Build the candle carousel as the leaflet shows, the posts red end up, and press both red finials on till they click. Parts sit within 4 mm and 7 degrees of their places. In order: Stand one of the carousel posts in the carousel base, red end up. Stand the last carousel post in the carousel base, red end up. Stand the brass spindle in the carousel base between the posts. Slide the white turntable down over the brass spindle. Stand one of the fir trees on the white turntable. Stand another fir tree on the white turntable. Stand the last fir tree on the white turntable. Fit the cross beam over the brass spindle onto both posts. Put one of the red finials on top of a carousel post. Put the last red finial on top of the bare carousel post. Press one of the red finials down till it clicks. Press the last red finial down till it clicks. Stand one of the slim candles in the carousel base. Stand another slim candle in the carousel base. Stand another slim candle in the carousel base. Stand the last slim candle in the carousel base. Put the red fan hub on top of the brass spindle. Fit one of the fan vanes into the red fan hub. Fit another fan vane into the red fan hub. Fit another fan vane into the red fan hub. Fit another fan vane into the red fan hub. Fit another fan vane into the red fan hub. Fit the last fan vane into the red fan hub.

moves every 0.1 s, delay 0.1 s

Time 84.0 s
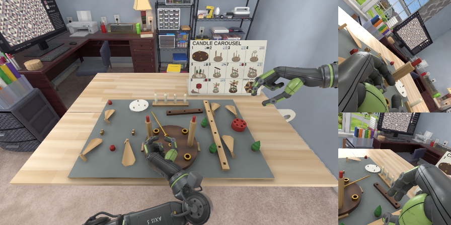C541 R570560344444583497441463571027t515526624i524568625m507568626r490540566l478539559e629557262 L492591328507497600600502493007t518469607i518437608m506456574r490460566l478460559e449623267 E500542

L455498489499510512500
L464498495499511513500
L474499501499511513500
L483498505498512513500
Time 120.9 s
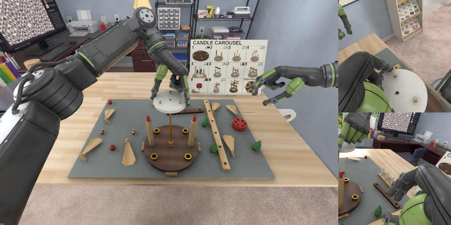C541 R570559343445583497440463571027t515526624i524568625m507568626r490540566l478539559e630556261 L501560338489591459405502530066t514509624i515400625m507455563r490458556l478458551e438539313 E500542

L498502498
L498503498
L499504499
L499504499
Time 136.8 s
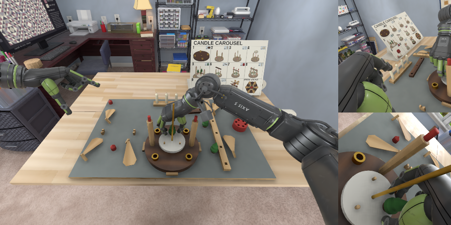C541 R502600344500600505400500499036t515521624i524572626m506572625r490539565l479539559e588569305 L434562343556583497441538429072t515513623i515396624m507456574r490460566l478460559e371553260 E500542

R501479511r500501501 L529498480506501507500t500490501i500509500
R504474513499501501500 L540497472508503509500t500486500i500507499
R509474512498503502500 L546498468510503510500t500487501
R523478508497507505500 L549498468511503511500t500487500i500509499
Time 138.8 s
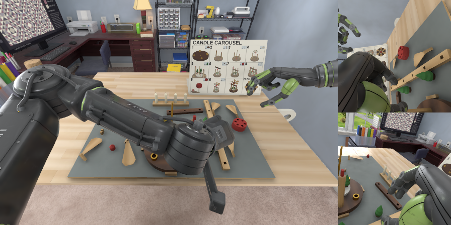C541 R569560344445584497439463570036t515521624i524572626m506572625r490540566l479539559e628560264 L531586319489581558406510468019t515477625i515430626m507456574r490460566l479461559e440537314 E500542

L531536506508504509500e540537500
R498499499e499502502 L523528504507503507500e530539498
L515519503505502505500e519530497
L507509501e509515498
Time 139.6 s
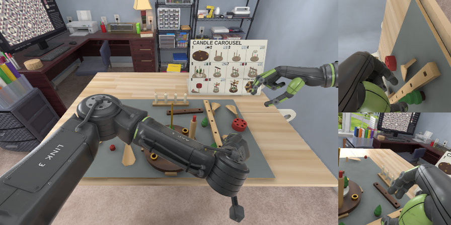C541 R570559343445583497441463571036t515521624i524572626m506572625r490540566l479539559e629559262 L545601322482571568403500474019t515477625i515430626m507456574r490460566l479460560e460554313 E500542

hold
R498498499
R497498499
hold
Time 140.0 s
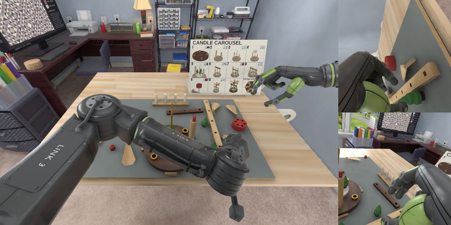C541 R570559344445583497441463571036t515521624i524572626m506572625r490540566l479539559e629559262 L545602322482571568403500474019t515477625i515430626m507456574r490460566l479460560e460554313 E500542

hold
R498499498
hold
L497501502e498505500
L495507508e493516500
L493511512e491523499
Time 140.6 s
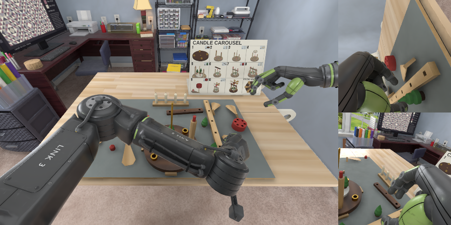C541 R570560343445583497441463571036t515521624i524572626m506572625r490540566l479539559e629559262 L544602323482571568403500474019t515477625i515430626m507456574r490460566l479460560e459555313 E500542

L494512513e491525498
L495511511e491525497
L495511510e493523496
L497508507e496519496
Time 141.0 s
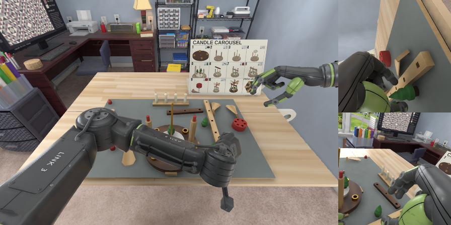C541 R570559343445583497441463571036t515521624i524572626m506572625r490540566l479539559e629559262 L543607328482571568403500474019t515477625i515430626m507456574r490460566l479460560e455566312 E500542

L498503503501500500500e500511497
hold
hold
L499499499500500500500
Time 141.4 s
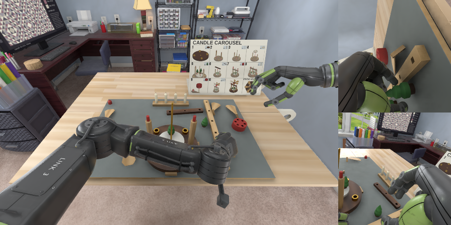C541 R570559343445583497441463571036t515521624i524572626m506572625r490540566l479539559e629559262 L542610330482570569403500474019t515477625i515430626m507456574r490460566l479460560e453571312 E500542

Lt500493500i500506500
hold
Lt500493500i500506500
Lt500494500i500506500
Lt500494500i500506500
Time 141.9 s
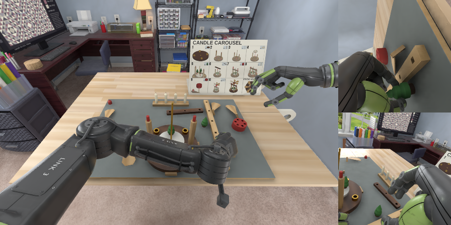C541 R570559343445583497441463571036t515521624i524572626m506572625r490540566l479539559e629559262 L542610331481571568403500474009t515470625i515435626m507456574r490460566l479460560e453571311 E500542

Lt500496499i500505499l500500499
Lt501492497i501509497m500500498r500500497l500500498
Lt501488495i502513495m500500497l500500497
Li502511496r500500497
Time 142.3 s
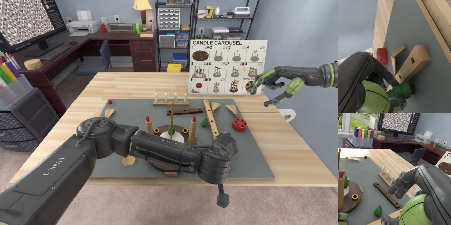C541 R570559343445583497441463571036t515521624i524572626m506572625r490540566l479539559e629559262 L542610331482571568403500474008t515469625i515438626m507456573r490460565l479460558e453571312 E500542

Lt501486496i502512496m500500497r500500497l501499498
Lm500500497r500500497l501499498
Lm500500497r500500497l501499498
hold
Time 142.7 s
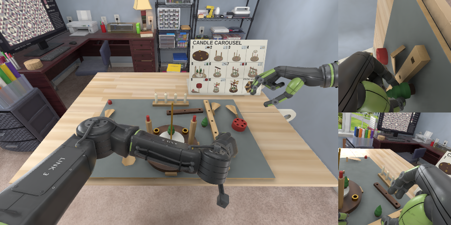C541 R570559343445583497441463571036t515521624i524572626m506572625r490540566l479539559e629559262 L542610331482571568403500474007t515469624i515438625m507456569r490460561l479459555e453571312 E500542

Lm500500497r500499497l500500498
hold
hold
Lm500500497r500499498l500499498
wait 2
L498489499m500499498r500499499l500500499e501502499
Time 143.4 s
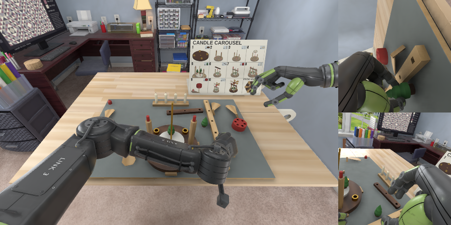C541 R570559343445583497441463571036t515521624i524572626m506572625r490540566l479539559e629559262 L542610331481571568403500474007t515469624i515438625m507456564r490459557l478458552e453571312 E500542

L497480498e500504499
L492479490500502500500e496501500
L486483480499504500500
L478486470499505500500
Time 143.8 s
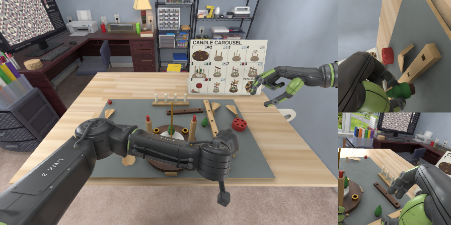C541 R570560343445583497441463571036t515521624i524572626m506572625r490540566l479539559e629559262 L541603329482571569403500475007t515469624i515438625m507455563r490458557l478458551e452571311 E500542

L470489466499506500500
L462487475499507500500
L456486491498507501500
L457486510498507501500
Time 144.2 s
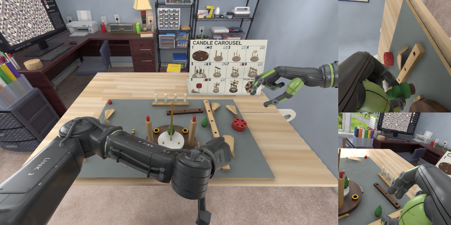C541 R570560343444583497441463571036t515521624i524572626m506572625r490540566l479539559e629559262 L529598317489572569401500485007t515469624i515438625m507455563r490458556l478458551e440571312 E500542

L463487524498508501500e444483491
L470489531499507500500e449481489
L477492530499506500500e462488488
L485500521e478497491
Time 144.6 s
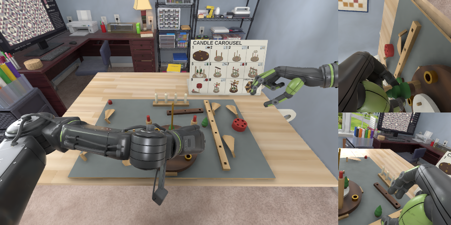C541 R570559343445583497441463571036t515521624i524572626m506572625r490540566l479539559e629559262 L513593325497573568400499496007t515469624i515438625m507455562r490458556l478458551e417564308 E500542

L492507510500502500500
L497506503
L499501500
hold
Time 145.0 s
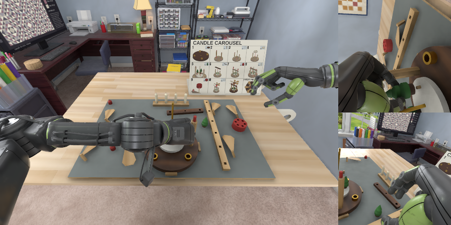C541 R570560343444583497441463571036t515521624i524572626m506572625r490540566l479539559e629559262 L509595331499574568400499500007t515469624i515438625m507455562r490458556l478458551e410564305 E500542

hold
L499502500499499500500
L500504502498499500500
L500503501498500500500
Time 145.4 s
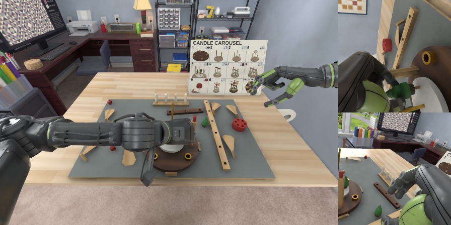C541 R570560343445583497441463571036t515521624i524572626m506572625r490540566l479539559e629559262 L509596332498574567400499499007t515469624i515438625m507455562r490458556l478458551e410564305 E500542

L499502499
L499502498
L499503498
L499504499
